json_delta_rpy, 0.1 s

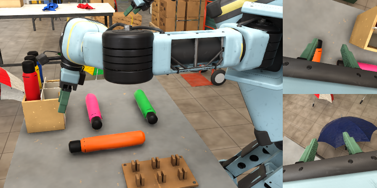R 665 -395 322, 73 -23 -64, -29 -96 2, 65. L 578 343 160, 25 17 -95, 58 -82 1, 59. Base. Camera 81 968 548, 33 -85 -42, -93 -36 1

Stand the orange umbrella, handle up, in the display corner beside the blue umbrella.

{"left": {"position": {"x": -10.1, "y": 4.8, "z": -13.5}, "rotation": {"roll": -2.1, "pitch": 3.3, "yaw": 0.5}}}
